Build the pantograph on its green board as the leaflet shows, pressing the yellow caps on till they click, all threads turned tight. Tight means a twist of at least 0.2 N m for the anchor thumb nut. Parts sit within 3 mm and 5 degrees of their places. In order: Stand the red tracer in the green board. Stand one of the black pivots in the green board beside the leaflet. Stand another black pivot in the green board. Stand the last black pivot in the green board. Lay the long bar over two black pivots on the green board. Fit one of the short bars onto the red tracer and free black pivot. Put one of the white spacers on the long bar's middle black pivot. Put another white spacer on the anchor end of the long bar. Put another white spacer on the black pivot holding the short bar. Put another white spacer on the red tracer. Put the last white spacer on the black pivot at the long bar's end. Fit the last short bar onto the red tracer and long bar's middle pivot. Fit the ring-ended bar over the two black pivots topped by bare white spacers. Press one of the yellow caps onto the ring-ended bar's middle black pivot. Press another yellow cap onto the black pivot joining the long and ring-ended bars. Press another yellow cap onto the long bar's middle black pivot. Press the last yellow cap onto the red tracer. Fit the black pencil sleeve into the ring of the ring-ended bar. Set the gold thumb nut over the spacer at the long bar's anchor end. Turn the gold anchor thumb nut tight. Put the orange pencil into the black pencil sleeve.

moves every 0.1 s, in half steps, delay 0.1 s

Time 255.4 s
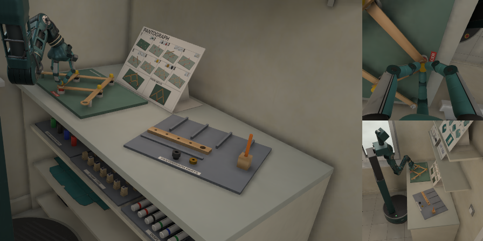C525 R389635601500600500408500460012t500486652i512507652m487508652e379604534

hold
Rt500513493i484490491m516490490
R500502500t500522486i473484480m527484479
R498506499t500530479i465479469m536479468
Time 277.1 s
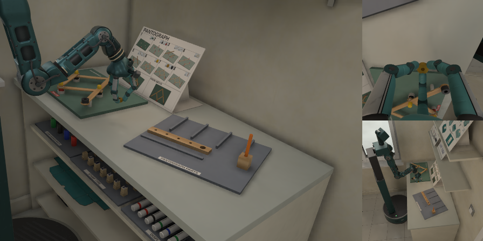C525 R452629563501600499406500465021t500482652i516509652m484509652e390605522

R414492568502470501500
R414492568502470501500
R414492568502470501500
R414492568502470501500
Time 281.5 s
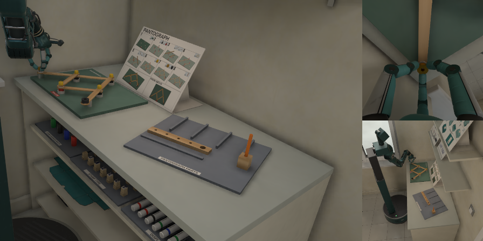C525 R355635639499600500442500419020t500482652i516509652m483510652e365589563

R502500501500580500500
R502500501498578499500
R502500501498578499500
R502500501500574497500m512493494
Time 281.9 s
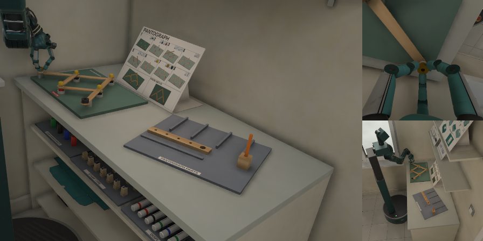C525 R355635639499600500409500459021t500483652i516509652m483510652e362584569

R502500501501546498500
R502500501500516500500
hold
hold
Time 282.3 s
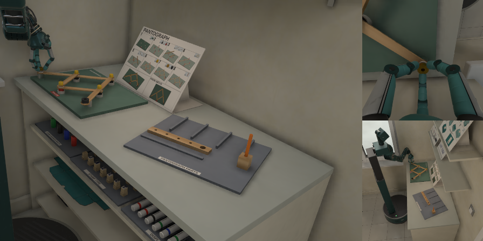C525 R355635639500600500401500486020t500483652i516509652m483510652e360578574

R500502503500498500500t500505498i493496497m509495496
R500502503500490500500t500502499i497499499m503498499
R500502503500456500500t500499500i501500500m499500500
R499504502499422502500t500499500m499501500
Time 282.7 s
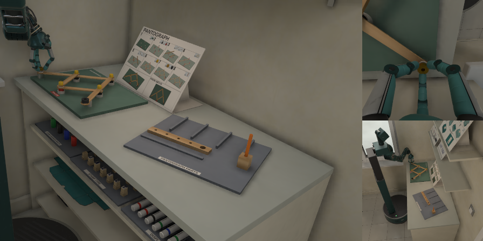C525 R355635639500600500402500479022t500482652i517510652m483510652e360578574

R500502500500406500500t500498500i501501500m498501500
R501500498502402501500t500498500i501501500m498501500
R501500498502402501500t500497500i502501500m498501500
R502500501500404500500
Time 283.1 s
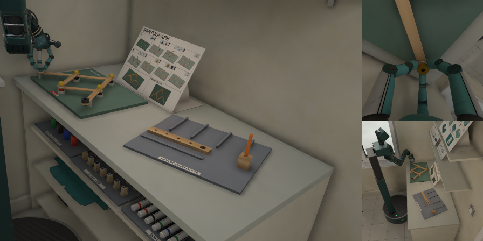C525 R355636639500600500446500416027t500479652i519511652m481511653e366589563

R500500500500404500500t500498500
R502500501502412501500t500503500i497498500m503498500
R503500500502446501500t500504500i496497500m505497500
Rt500504500i495497500
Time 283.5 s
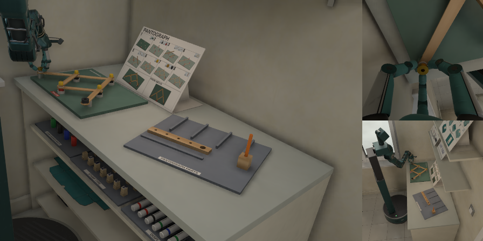C525 R355636639500600500500500400027t500479652i519511653m481511653e370592559

R501500498500502500500t500504500i495497500m500500499
R501502498500512500500t500502500i497498499m505497498
R501502498498544499500t500506497i491495495m511494495
R501502498498576499500t500508496i488493493m515491493
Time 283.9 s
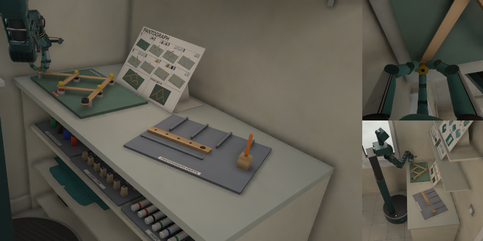C525 R355636639500600500495500400022t500481653i516509653m482511653e370593559

R500500500500592500500t500509496
R499500502500596500500t500509495i488493493m515491492
R499500502500596500500t500511495i486492493m516490492
R499498502501594498500t500512494i485491491m518490490
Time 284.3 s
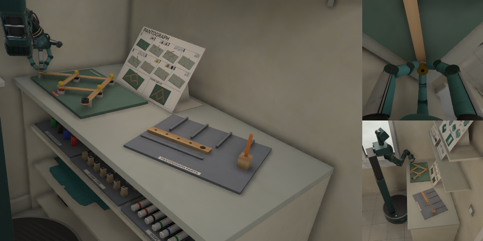C525 R355636639499600500433499426020t500482652i515509652m483510653e365589563

R499498502501594498500
R500498503500588500500t500509496i488493494m513492493
R500498503500554500500t500503499i496498498m504497498
R500498503500510500500t500499500i501500500m499500500
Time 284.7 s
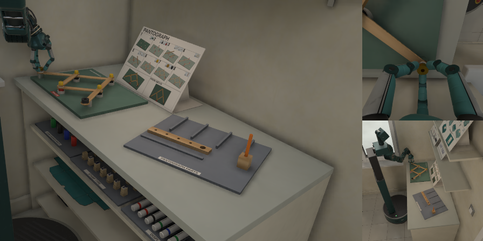C525 R355636639500600500402500482020t500482652i516509652m483510652e360580573

R500498503500460500500t500499500m499501500
R500500503499422502500t500498500i501500500m498501500
R500500500500406500500t500498500i501500500m498501500
R500500500502404501500t500497500i501501499m498501500
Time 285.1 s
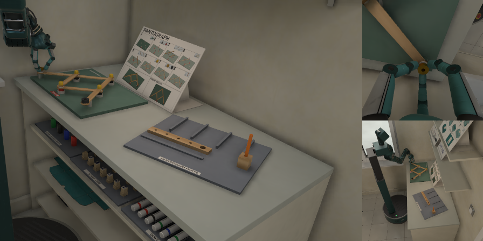C525 R355636639500600500419500441026t500480652i518511653m481511653e362585567

R500502500500404500500t500498500
R501502498500404500500
R501500498500404500500t500499500i501501500
R503500500502410501500t500502501i498499501m503498500
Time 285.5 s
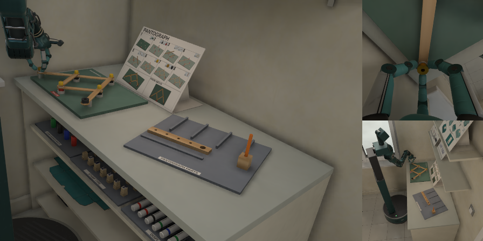C525 R354636639500600500470500405029t500478652i519511652m480512653e367591561

R502500501502446501500t500504501i497498501m505497500
Rt500505500i496498500
R500500500500502500500t500506500i495497500m501500500
R501500498500512500500t500502499i498499499m502499499
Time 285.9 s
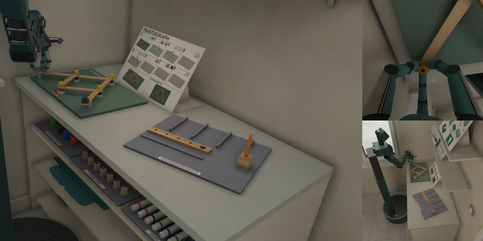C525 R354636639500600500502500400023t500481653i517510653m482510653e370593559

R501500498498542499500t500505497i492496496m509495496
R501502498497576500500t500509495i488493493m514492493
R500500500500592500500t500510495m514492493
R500500500501596498500t500510496i488493494m514492493
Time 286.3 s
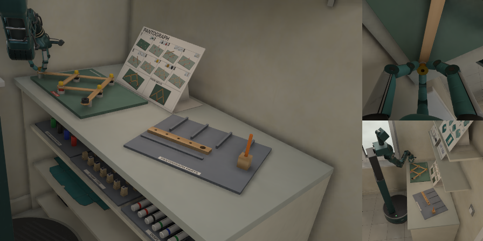C525 R355636639499600499464499407020t500482652i515509652m483510653e368592560

R500498500501596498500t500511495i487492493m516491492
R499498502500594500500t500512495i485492492m517490491
R499500502500594500500t500513494i484491491m518489490
R499498502500588500500t500510496i488493494m513492493
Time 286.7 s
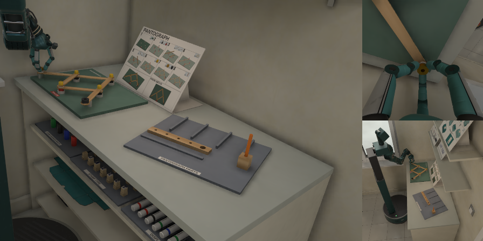C525 R355636639500600500408500462020t500483652i516509652m483510653e361582570

R500498503500554500500t500503499i496498498m505497498
R500498503500510500500t500499500i501500500m499500500
R500500503500460500500t500498500m499501500
R499500502500422500500t500498500i501500500m498501500
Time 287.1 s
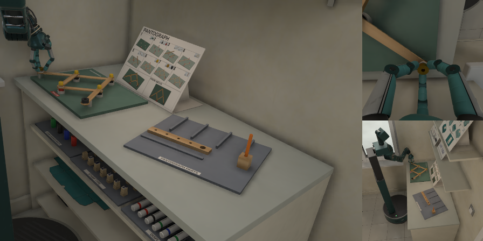C525 R355636639500600500402500479023t500482653i518510653m482510653e360578574

R500500500500406500500t500498500i501500500m498501500
R500500500502404501500t500497500i502501499m497502500
R501500498502404501500m498501500
R501500498500404500500
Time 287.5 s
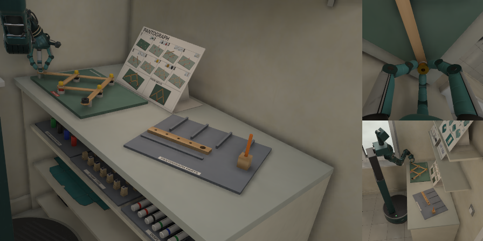C525 R354636639500600500438500421028t500478653i519511652m480512653e364588565

R501500498500404500500t500499500
R502500501500410500500t500503500i498499501m503498500
R502500501500446500500t500506500i496498501m505497500
Ri496498500m505497500
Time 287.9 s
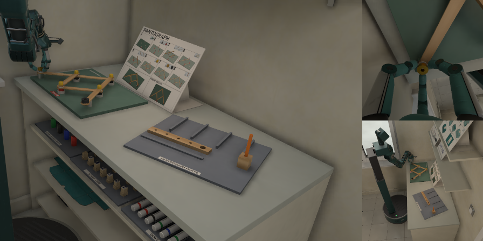C525 R355636639500600500500500400027t500479653i519511653m480511653e370593559

R501502498500502500500t500506500i495497500m501499500
R501502498500512500500t500502499i498499499m503498498
R501502498500544500500t500506497i492495496m510494495
R501502498499576502500t500511494i486492492m516491492
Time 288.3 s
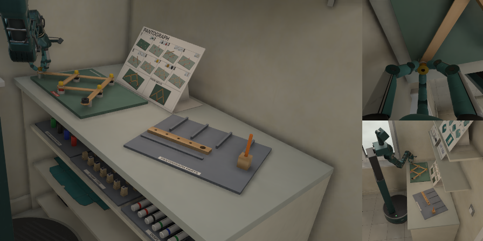C525 R355636639500600500495500400023t500482653i517510653m482511653e370593559

R500502500500592500500t500511495i488493494m514492493
R500500500498596499500i487493493m515491492
R498500499500596500500t500512494i486492492m517490491
R499500502500594500500t500513493i484491491m518489490
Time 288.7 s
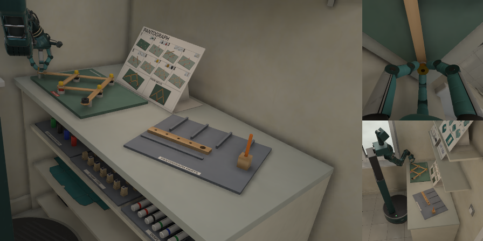C525 R355636639500600500433499426021t500483652i516509652m482510653e365589563

R499500502500594500500
R499498502500588500500t500513494
R499498502501556498500
hold
